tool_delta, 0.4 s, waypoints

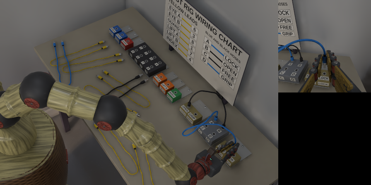R 383 1351 813, 74 24 63, 65 -7 -75, 13. Base. Camera 1502, 1 78 63, 100 -1 0

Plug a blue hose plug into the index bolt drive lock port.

R463498533485511507488 B500500500
